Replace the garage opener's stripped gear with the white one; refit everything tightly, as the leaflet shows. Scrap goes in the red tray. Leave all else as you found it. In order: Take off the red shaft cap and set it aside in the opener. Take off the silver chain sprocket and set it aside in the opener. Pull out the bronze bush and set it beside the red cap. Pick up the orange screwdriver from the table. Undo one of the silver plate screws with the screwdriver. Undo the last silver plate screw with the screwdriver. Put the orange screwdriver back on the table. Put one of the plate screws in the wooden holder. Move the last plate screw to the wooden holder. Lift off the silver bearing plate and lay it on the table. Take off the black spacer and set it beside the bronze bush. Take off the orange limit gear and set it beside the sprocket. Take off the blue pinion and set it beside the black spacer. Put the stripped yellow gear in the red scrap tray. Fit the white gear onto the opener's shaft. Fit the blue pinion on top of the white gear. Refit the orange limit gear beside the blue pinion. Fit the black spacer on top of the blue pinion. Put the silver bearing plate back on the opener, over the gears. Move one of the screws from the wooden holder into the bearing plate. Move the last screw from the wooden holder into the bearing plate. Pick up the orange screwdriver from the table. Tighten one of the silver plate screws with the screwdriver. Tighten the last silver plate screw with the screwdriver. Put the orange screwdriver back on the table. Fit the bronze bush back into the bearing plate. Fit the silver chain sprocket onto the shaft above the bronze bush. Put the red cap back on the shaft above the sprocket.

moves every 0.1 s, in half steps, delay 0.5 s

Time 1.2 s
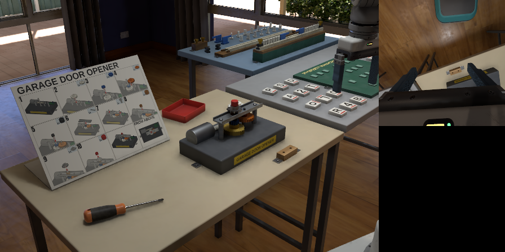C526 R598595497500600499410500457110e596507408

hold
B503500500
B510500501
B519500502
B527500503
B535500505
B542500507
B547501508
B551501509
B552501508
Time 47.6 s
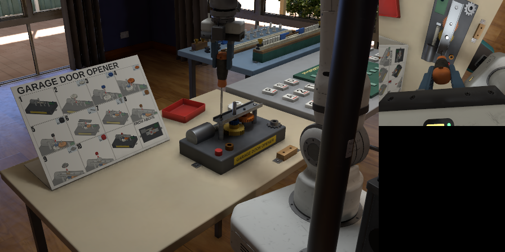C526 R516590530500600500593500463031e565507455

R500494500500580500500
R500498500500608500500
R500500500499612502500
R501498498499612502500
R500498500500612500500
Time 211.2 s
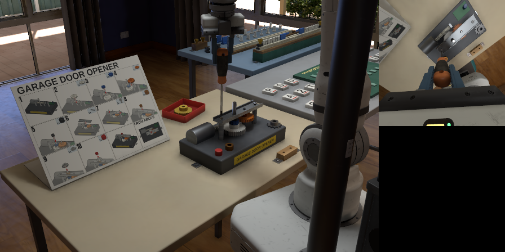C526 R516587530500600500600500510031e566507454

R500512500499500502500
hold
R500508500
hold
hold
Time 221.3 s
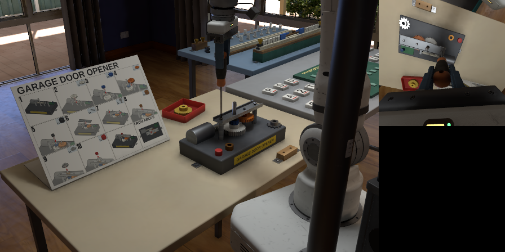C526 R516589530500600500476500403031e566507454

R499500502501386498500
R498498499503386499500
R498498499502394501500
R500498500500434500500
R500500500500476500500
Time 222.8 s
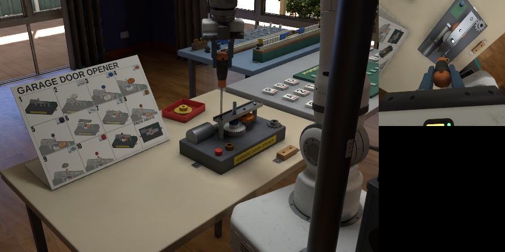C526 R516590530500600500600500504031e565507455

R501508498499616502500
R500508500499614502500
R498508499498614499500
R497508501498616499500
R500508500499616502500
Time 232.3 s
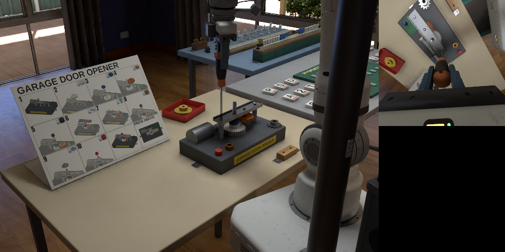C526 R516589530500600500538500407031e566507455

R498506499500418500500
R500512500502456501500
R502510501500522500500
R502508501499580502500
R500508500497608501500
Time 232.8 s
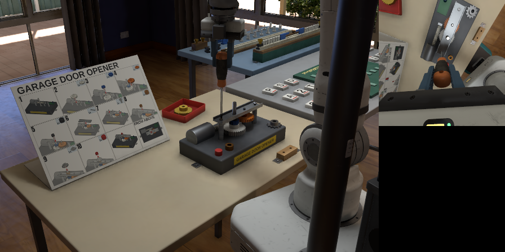C526 R516590531500600500599500485031e565507455

R500508500500614500500
R500508500498616499500
R500508500499616502500
R500508500499616502500
R500508500499616502500
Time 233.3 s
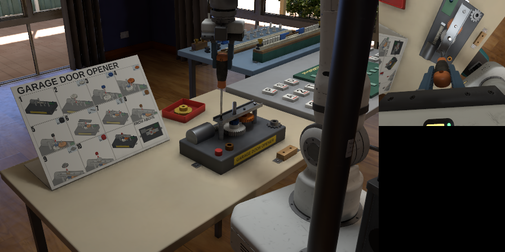C526 R516591530500600500591500458031e565507455

R500508500497616501500
R500508500500616500500
R498508499500616500500
R500508500500616500500
R499508502497616501500
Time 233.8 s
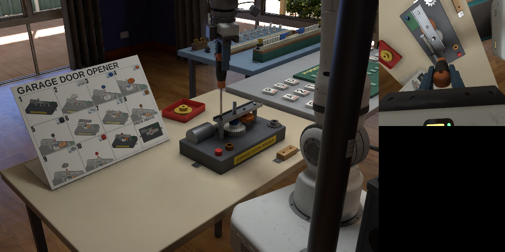C526 R516591530500600500509500400031e566507455

R499508502497616501500
R499508502498616499500
R498508499500616500500
R500508500500616500500
R499508502500616500500
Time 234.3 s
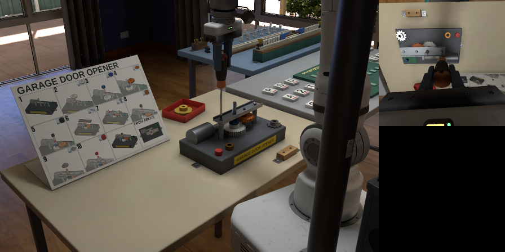C526 R516591530500600500418500443031e566507455

R499508502498616499500
R499508502498616499500
R501508503500616500500
R502506501499612502500
R502500501498586499500
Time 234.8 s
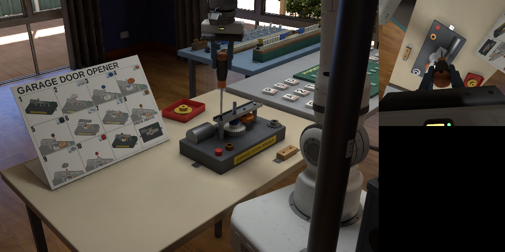C526 R516591530500600500409500542031e565507455

R500492500498546499500
R500492500501480498500
R501494498500422500500
R501498498500394500500
R500500500500388500500
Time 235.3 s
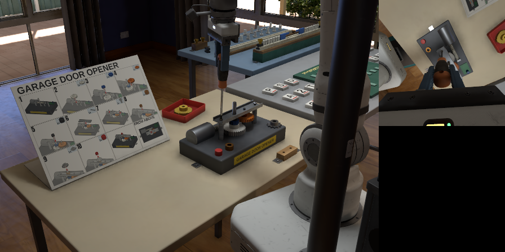C526 R516591530500600500483500598031e565507455

R501500498501386498500
R500500500501386498500
R500498500500388500500
R502498501500388500500
R503500499503386499500
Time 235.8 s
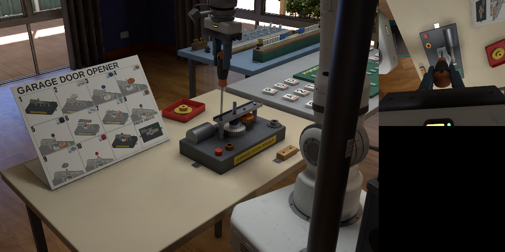C526 R516590530500600500428500569031e565507455

R503500499503386499500
R500498500500386500500
R499500502500388500500
R502500501501388498500
R503500499501386498500
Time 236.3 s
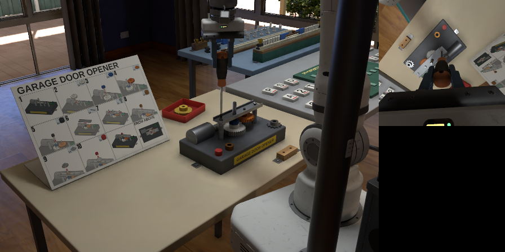C526 R516590530500600500404500472031e566507454

R500498500500386500500
R499500502502386501500
R499500502503386499500
R500498500503388499500
R499498502500388500500
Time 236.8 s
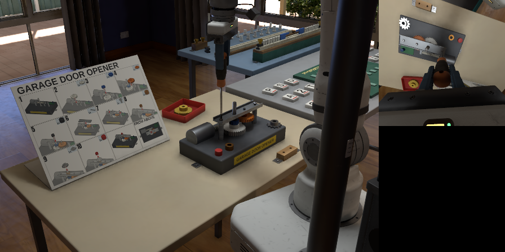C526 R517590530500600500476500403031e566507454

R499500502500386500500
R500500500501386498500
R500500500503394499500
R500498500500434500500
R500498500500476500500
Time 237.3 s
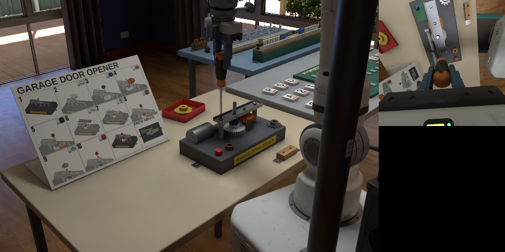C526 R516590530500600500572500430031e566507455

R500500500500496500500
hold
R500500500500498500500
R500506500500484500500
R500512500500480500500
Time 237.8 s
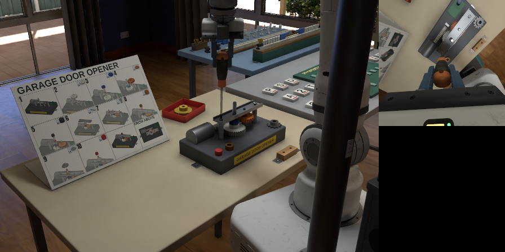C526 R516590531500600500600500495031e565507455

R500510500500526500500
R500508500500580500500
R500508500499608502500
R500508500499614502500
R500508500497616501500
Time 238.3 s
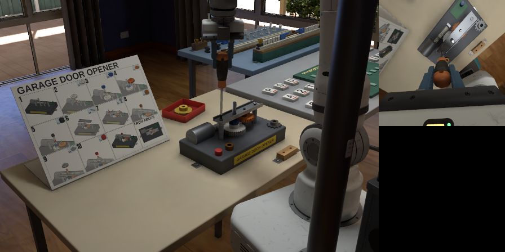C526 R516591531500600500600500504031e565507455

R500508500497616501500
R500508500499616502500
R500508500500614500500
R498508499498614499500
R500506500498616499500
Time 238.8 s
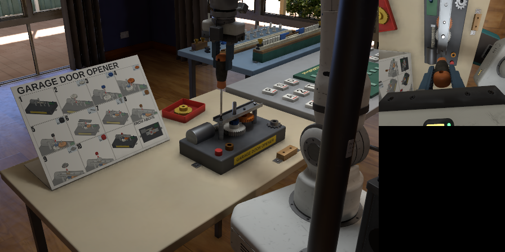C526 R516591530500600500565500424031e565507455

R500506500500616500500
R500508500500608500500
R500508500500568500500
R499508502500528500500
hold
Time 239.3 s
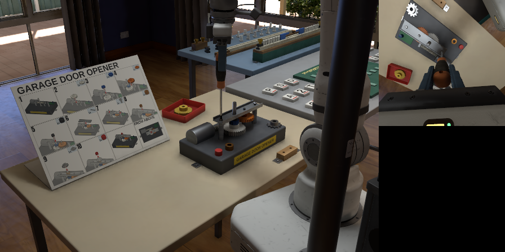C526 R516591530500600500467500406031e565507455

hold
R500508500500536500500
R500508500500566500500
R500508500500580500500
R500508500498576499500
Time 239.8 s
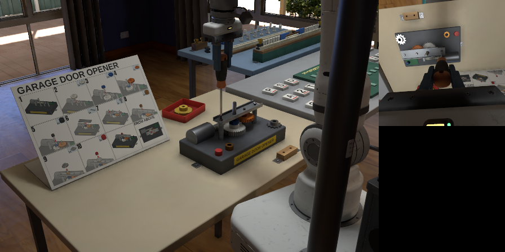C526 R516591530500600500426500433031e565507455

R499508502498552499500
hold
R500508500500510500500
hold
hold
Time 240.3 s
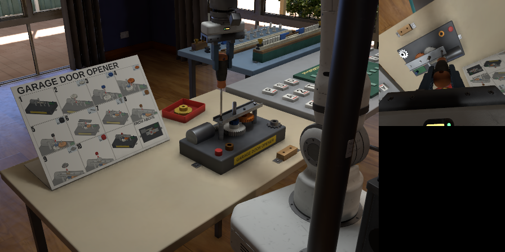C526 R516591530500600500403500475031e566507455

R502494501
R502480501500502500500
R511470504500480500500
R523462508501448498500
R538480514501420498500
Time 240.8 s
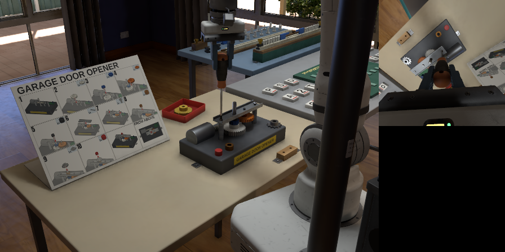C526 R516591530500600500402500482031e566507455

R545494522501404498500
R550498525501398498500
R551498528501396498500
R545498534501396498500
R542496539501396498500
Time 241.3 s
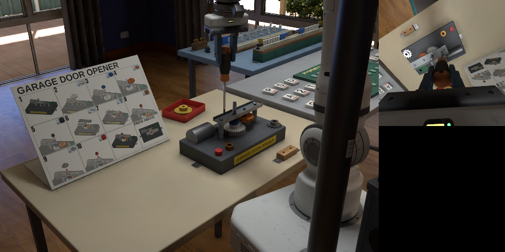C526 R520586532500600500413500450031e567507453

R539496542501396498500
R535496544501398498500
R533496543502398501500
R532496545502396501500
R531498547501396498500
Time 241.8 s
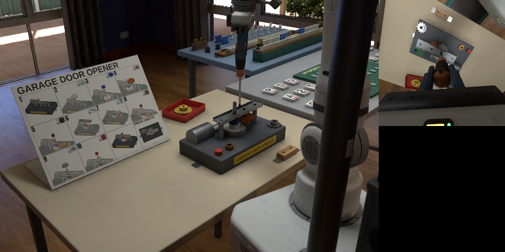C526 R533585540500600500490500401031e567507455

R529502546501402498500
R523510533501420498500
R514514519503442499500
R503510506502468501500
R502504501500490500500
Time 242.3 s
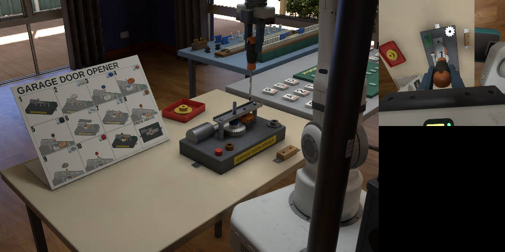C526 R542584552500600500575500434031e566508464

hold
R500498500500500500500
hold
hold
R499506502
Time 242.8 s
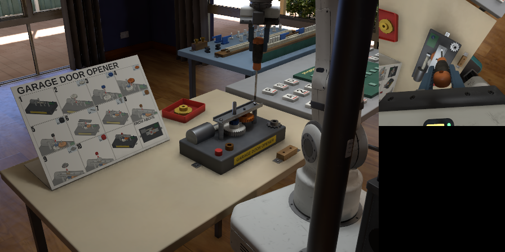C526 R545587557500600500596500473031e566509468

R500510504
R501512503
R500512500
R500512500
R500512500500506500500
R500508500500546500500
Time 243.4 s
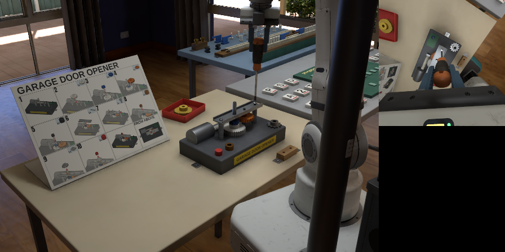C526 R545588558500600500596500474031e566509469

R501506498500588500500
R500506500499608502500
R501506498499614502500
R500506500499616502500
R500506500499614502500
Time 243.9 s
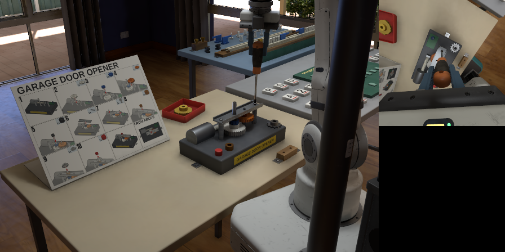C526 R545590558500600500592500461031e565509469

R500506500499614502500
R498506499500616500500
R498506499500616500500
R500506500499614502500
R500506500499614502500
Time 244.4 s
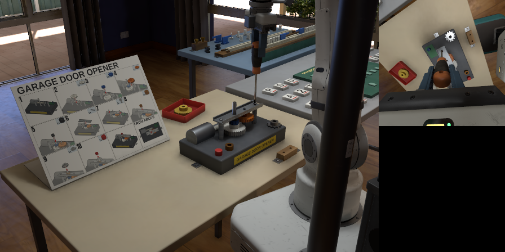C526 R546590557500600500515500401031e566509469

R497506501500614500500
R497506501500614500500
R499506502499614502500
R499506502499616502500
R499506502500616500500
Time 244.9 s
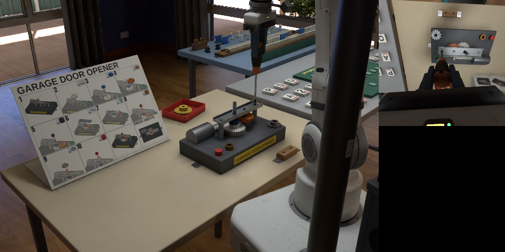C526 R545590557500600500422500438031e566509469

R499506502500614500500
R499506502500614500500
R499506502500614500500
R499506502500614500500
R502506501500616500500
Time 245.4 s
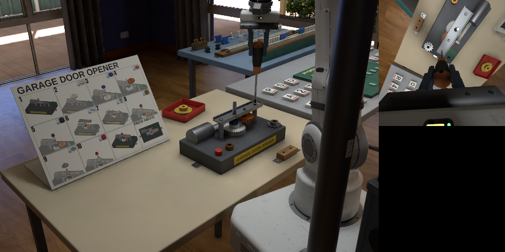C526 R545590557500600500407500537031e565509469

R502506501500608500500
R502506501500568500500
R500506500500526500500
hold
hold
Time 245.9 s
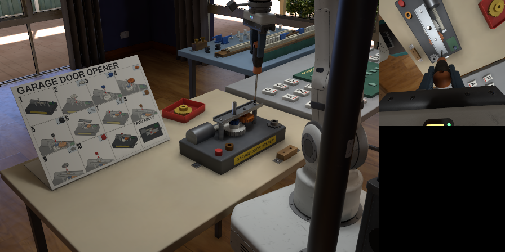C526 R545590557500600500485500599031e565509469

R500500500500516500500
R500494500500520500500
R500494500500476500500
R500496500500420500500
R501498498501392498500
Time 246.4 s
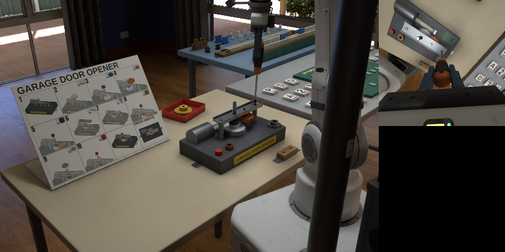C526 R545590557500600500516500599031e565509469

R501498498501388498500
R499498497501388498500
R500500500500386500500
R501500498500386500500
R503498499501388498500
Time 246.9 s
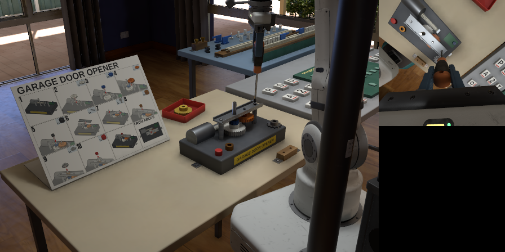C526 R545589557500600500476500597031e565509469

R503498499501388498500
R500500500501386498500
R500500500501386498500
R501500498501386498500
R502498501500386500500
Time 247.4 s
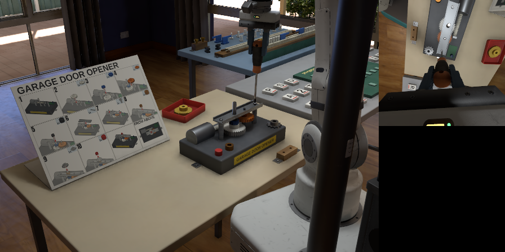C526 R545589557500600500404500528031e566509468

R502498501500388500500
R502500501501388498500
R502500501501386498500
R502500501501386498500
R499500502501388498500
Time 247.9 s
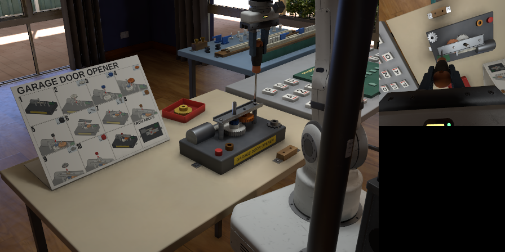C526 R545589557500600500428500431031e566509468

R500498500500388500500
R499498502500386500500
R499500502500386500500
R500500500501392498500
R500506500503418499500
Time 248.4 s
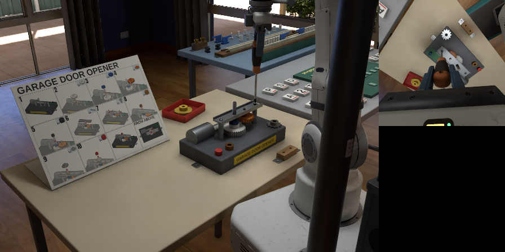C526 R546589557500600500523500403031e566509469

R500512500502456501500
R500512500500522500500
R500508500500580500500
R500508500499608502500
R502508501499614502500
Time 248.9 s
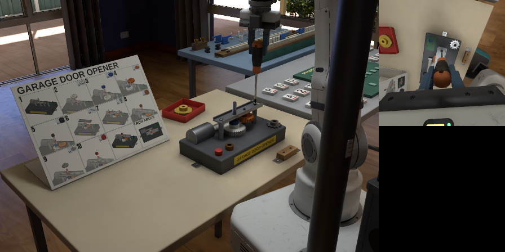C526 R545590558500600500593500463031e565509469

R500508500499616502500
R500508500499616502500
R500508500500616500500
R500508500499616502500
R500508500499616502500
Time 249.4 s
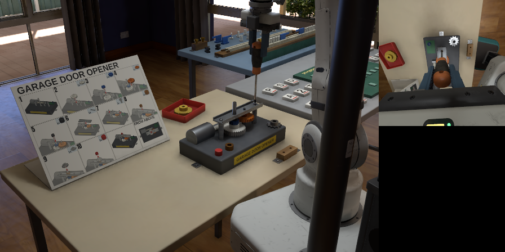C526 R546590557500600500554500416031e566509469

R498508499500616500500
R497508501500616500500
R499508502499616502500
R499508502499616502500
R499508502500616500500
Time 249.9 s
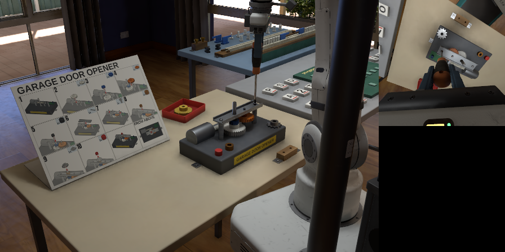C526 R546590557500600500454500411031e566509469

R497508501500616500500
R499508502500616500500
R499508502500616500500
R499508502500616500500
R501508503500616500500
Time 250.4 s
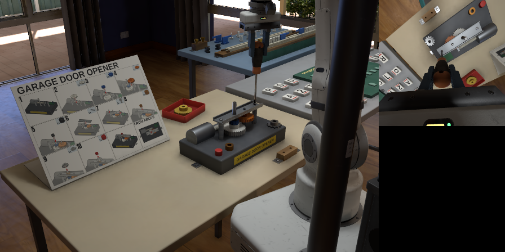C526 R545590557500600500400500495031e565509469

R501508503499616502500
R501508503500616500500
R499508502500612500500
R500502500500586500500
R502494501500546500500
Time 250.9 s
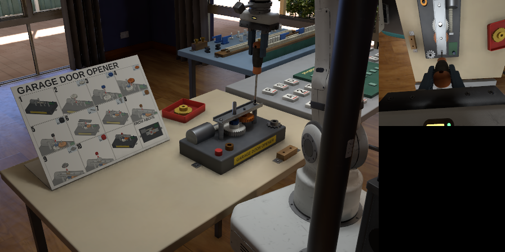C526 R545590557500600500446500584031e565509469

R500494500500480500500
R500494500501422498500
R501498498501394498500
R501498498500388500500
R501500498500386500500
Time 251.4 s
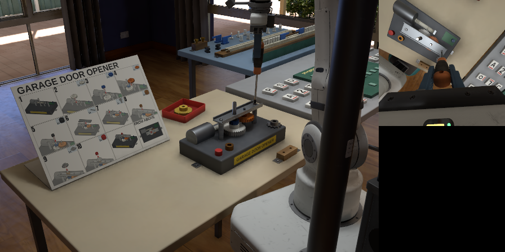C526 R545590557500600500523500597031e565509469

R500500500501386498500
R501500498501386498500
R501498498501388498500
R501498498500388500500
R500500500500386500500
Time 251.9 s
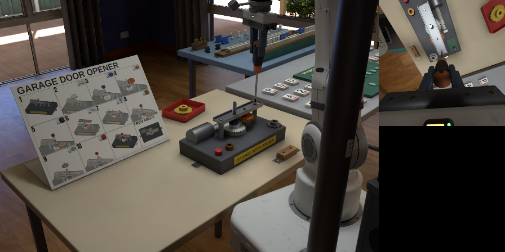C526 R545589557500600500439500579031e565509469

R502500501501386498500
R502500501501386498500
R503498499501388498500
R502498501501388498500
R502500501501386498500
